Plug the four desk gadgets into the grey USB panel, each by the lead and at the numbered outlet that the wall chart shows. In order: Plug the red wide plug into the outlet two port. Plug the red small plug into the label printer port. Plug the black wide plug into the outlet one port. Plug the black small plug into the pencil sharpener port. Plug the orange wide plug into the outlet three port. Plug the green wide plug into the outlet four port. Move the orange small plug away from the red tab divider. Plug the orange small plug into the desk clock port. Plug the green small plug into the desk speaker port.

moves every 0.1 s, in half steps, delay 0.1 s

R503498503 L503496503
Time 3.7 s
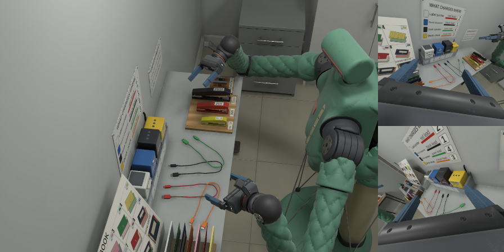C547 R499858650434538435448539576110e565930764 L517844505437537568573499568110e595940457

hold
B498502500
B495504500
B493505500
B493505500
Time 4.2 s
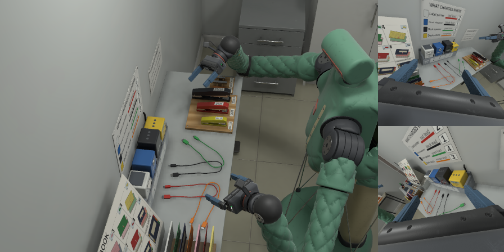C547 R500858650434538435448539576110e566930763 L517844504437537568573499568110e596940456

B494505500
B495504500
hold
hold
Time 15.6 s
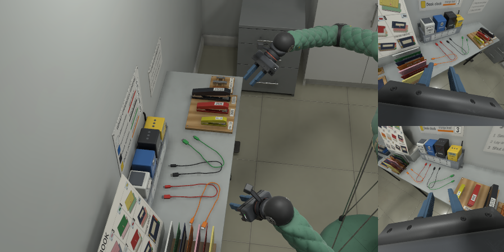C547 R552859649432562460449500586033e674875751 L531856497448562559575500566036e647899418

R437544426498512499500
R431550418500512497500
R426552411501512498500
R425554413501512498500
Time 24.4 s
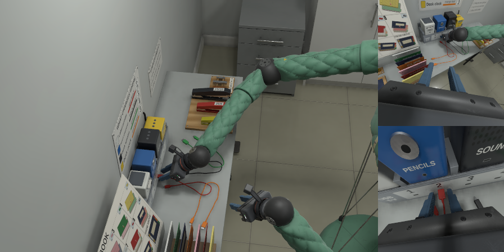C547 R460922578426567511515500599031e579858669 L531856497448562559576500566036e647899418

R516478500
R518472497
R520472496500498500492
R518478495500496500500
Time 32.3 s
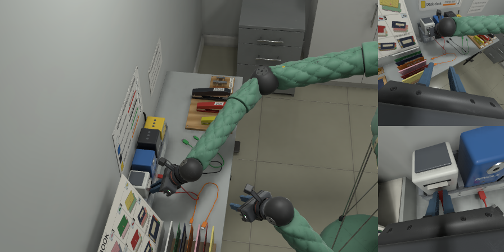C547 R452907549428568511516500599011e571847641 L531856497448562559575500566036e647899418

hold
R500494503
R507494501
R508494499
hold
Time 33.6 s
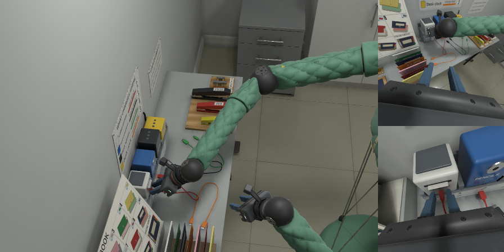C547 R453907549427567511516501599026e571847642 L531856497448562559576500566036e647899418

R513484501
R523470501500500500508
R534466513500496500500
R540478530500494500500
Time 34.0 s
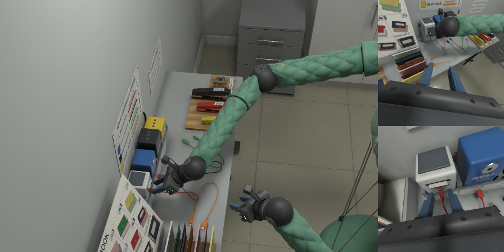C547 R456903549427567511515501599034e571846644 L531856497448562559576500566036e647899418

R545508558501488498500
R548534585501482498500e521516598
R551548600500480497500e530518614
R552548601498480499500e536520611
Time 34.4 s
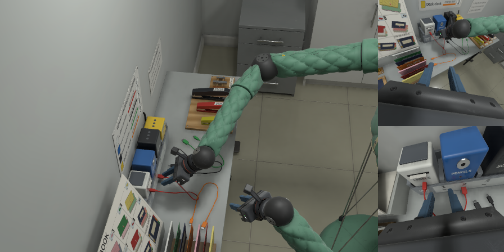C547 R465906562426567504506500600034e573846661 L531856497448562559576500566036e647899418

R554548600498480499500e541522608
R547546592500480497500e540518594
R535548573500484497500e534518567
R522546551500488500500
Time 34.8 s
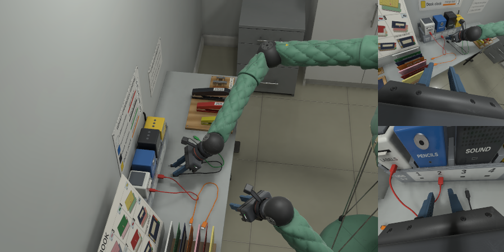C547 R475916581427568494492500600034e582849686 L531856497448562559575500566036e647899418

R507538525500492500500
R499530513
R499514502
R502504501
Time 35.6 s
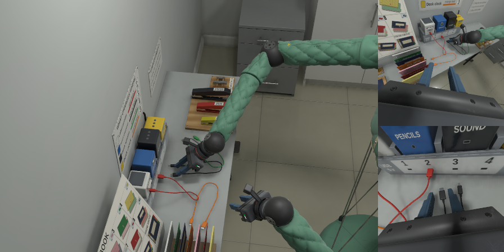C547 R476925586428568490487500599034e586853692 L531856497448562559576500566036e647899418

R496516502500502500500
R495514503
R497514503500502500500
R499512502
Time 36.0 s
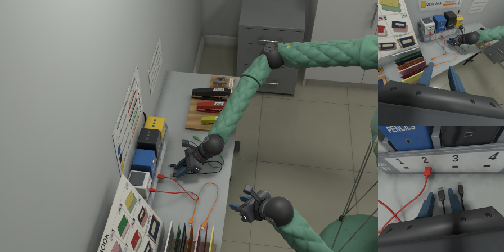C547 R475928586428568491488500599034e586855690 L531856497448562559576500566036e647899418

hold
R502500501
hold
R504498501500500500466
hold
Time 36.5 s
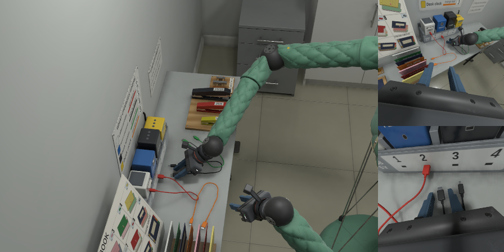C547 R474930586428568491488500599034e586856689 L531856497448562559576500566036e647899418

hold
hold
hold
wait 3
R503480503500502500500e491488489
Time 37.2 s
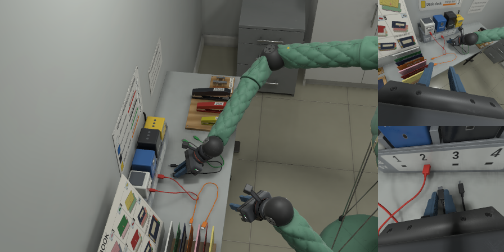C547 R475930586428569491488500599016e586856689 L531856497448562559576500566036e647899418

R504462501500504500500
R505444497500506500500
R503442487500508500500
R489454461500514500500
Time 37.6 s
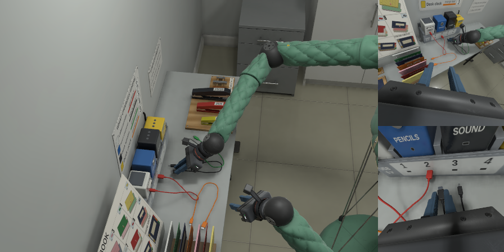C547 R475922585427568494492500600016e585853690 L531856497448562559576500566036e648899418

R477476432500520500500e459502404
R471496411502524501500
R470510410502524501500
R478518425502520501500
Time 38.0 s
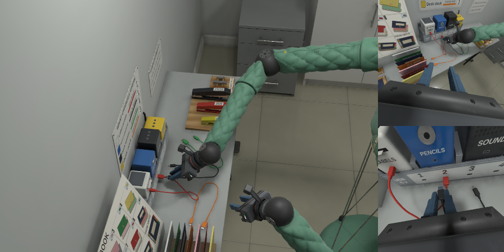C547 R470919571427569504505500600016e579852675 L531856497449562559575500566036e648899418

R482518442499516502500
R482512469499510502500e486506424
R479504487e485488444
R474496499502502501500e487480457
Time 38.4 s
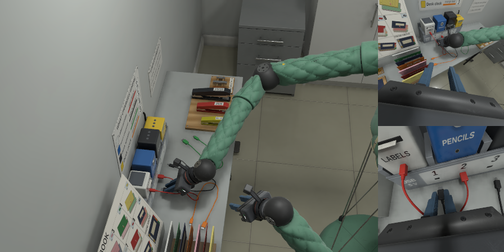C547 R465923561428568512516500599016e575855657 L531856497448562559576500566036e647899418

R477498502e490486462
R487496502e495492475
hold
R503496503
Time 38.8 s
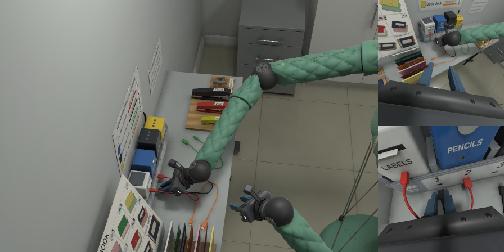C547 R461923560428568512516499599016e573851653 L531856497448562559575500566036e647899418

hold
hold
R497498503
R495498503
R492498503
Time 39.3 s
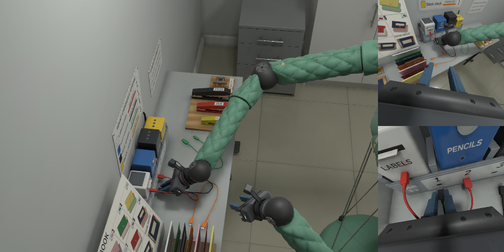C547 R461923561428568512516499599016e573851653 L531856497448562559575500566036e647899418

R492496503
R492496503
R490496505
R488496505
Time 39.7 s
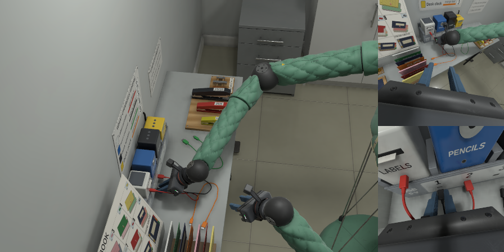C547 R459923561428568512516499599016e573851652 L531856497448562559575500566036e647899418

R486496507
R485496508
R482496508
hold
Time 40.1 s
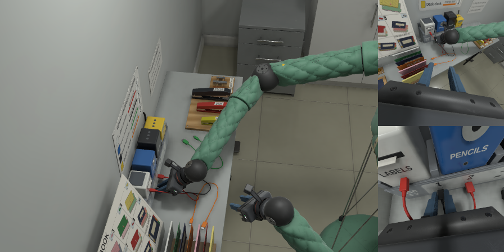C547 R457923561428569512516499599016e573851651 L531856497448562559575500566036e647899418

hold
R499496504
R504496501
R507496501
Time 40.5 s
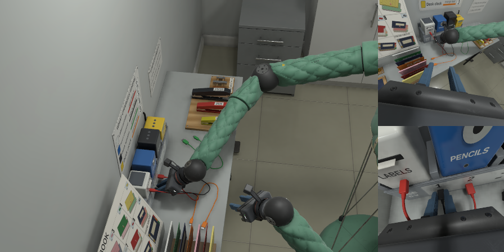C547 R457923561428569512516499599016e573851650 L531856497448562559576500566036e647899418

hold
hold
R506496502498500499515
hold
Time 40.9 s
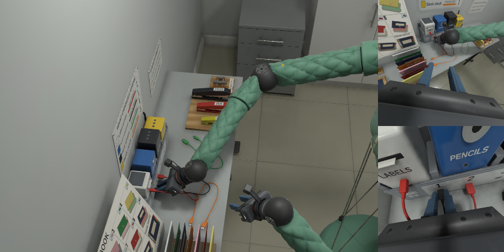C547 R457923561427568512516499599016e573851651 L531856497448562559576500566036e647899418

hold
hold
R504494501
R511482499
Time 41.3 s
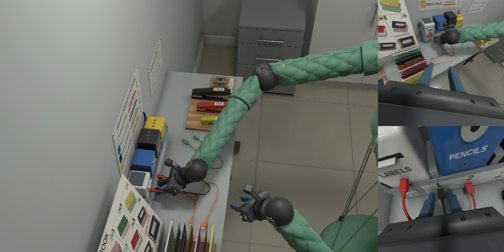C547 R457923561428568512516500599031e573851651 L531856497448562559576500566036e647899418

R521468503
R531462516500506500500
R535466539500512500500
R536482577500524500500e505498536
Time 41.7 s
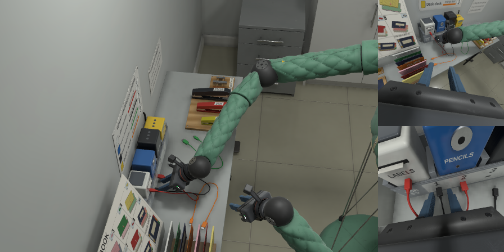C547 R462918563428568514519500598031e573849655 L531856497448562559576500566036e647899418

R536498608500534500500e512506547
R537508625500538500500e516512554
R534512620500536500500e517516547
R526518597501532498500
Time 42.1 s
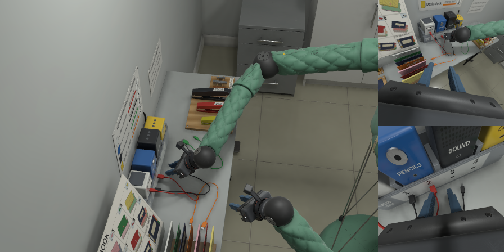C547 R469918584433568529540500592031e576849668 L531856497448562559576500566036e647899418

R518524571501524498500e505504510
R505528539500514500500e492490488
R497522519500508500500e493494481
R499514507e494508476
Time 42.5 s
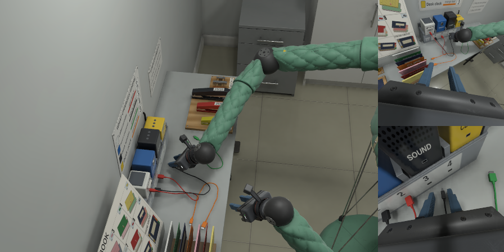C547 R471923597438568539553500585031e577848674 L531856497448562559575500566036e648899418

Re496508480
hold
hold
R500504503
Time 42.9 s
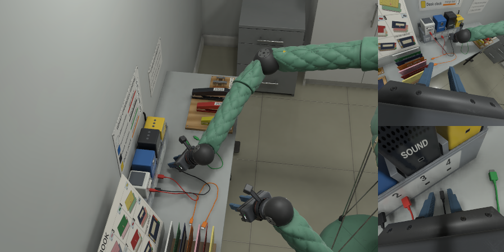C547 R471925598439569540554500584031e577848673 L531856497448562559576500566036e647899418

R497512503
R496518505499502502500
R498516506
R500514506
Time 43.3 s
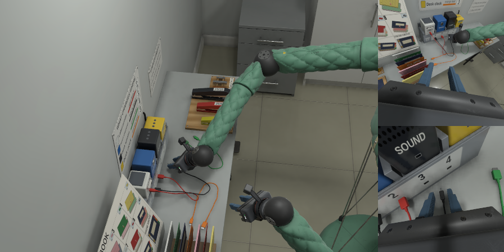C547 R470928598439569540555500584031e577849673 L531856497448562559576500566036e647899418

R500510506
R500506503
hold
hold
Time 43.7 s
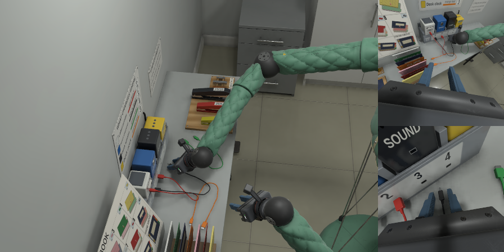C547 R470930599439568540555500584031e578851672 L531856497448562559576500566036e647899418

R502496501500500500469
hold
hold
hold
hold
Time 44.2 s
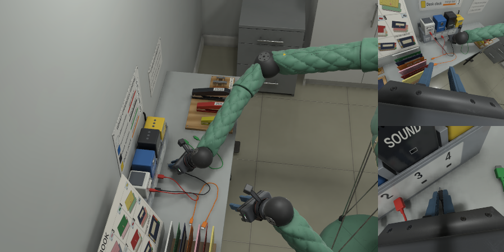C547 R470930599439568540555500584011e578851672 L531856497448562559576500566036e647899418

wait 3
R504478501
R506458500500498500500
R506436500500496500500
R505428497500494500500
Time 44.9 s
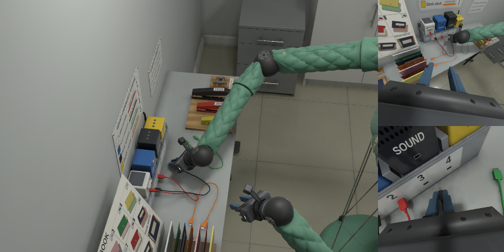C547 R470926598439568539554500584011e577849673 L531856497448562559576500566036e647899418

R502426486500490500500
R501436469500484500500e490466494
R493452435500470500500
R487466409500458500500
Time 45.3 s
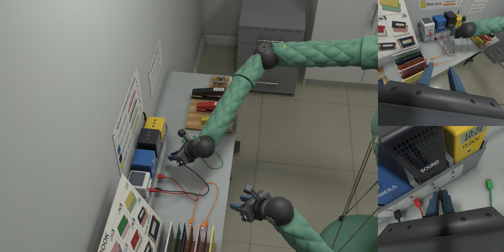C547 R470913595436568535548500588011e576842676 L531856497448562559576500566036e648899418

R487480406500458500500
R488482423499464502500
R485486450499476502500
R482490479499486502500e491500471
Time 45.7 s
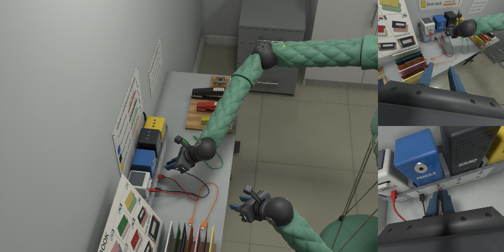C547 R467908577429568516522500598011e574838671 L531856497448562559576500566036e647899418

R478494494e492500472
R477496502e494504473
R486498504
hold
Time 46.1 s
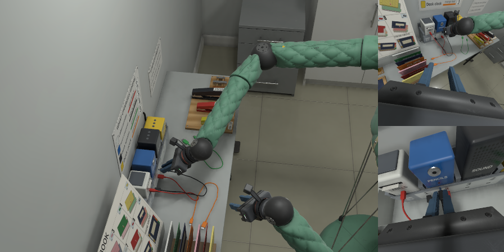C547 R462907574428568511516500599011e573837668 L531856497448562559576500566036e647899418

hold
hold
hold
R497496503
R495496503
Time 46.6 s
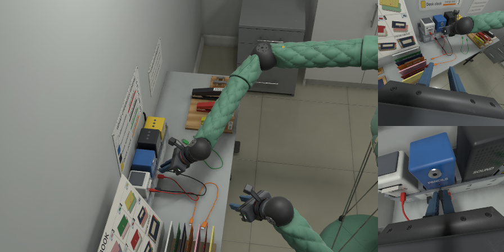C547 R461907574428568511516500599011e573837668 L531856497448562559575500566036e647899418

R493496502
R493498502
R492498503
R493496505
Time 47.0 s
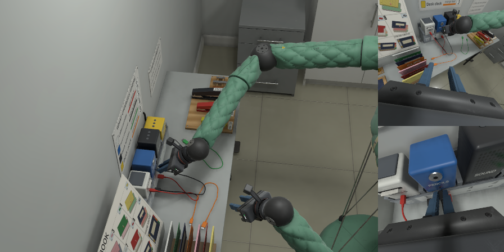C547 R459907574428568511516500599011e573837667 L531856497448562559576500566036e647899418

R492496503
R492496503
R489496504
R488496505
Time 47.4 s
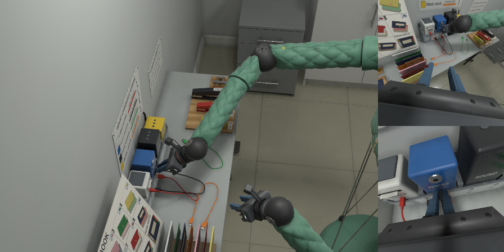C547 R458907574428569511516500599011e573837666 L531856497448562559576500566036e647899418

R485496505
R483496504
R486496504
hold
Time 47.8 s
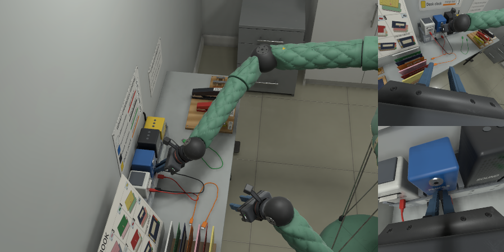C547 R457907575429569511516500599011e572838665 L531856497448562559576500566036e647899418

hold
R500496503
R507496501
R510496501
hold
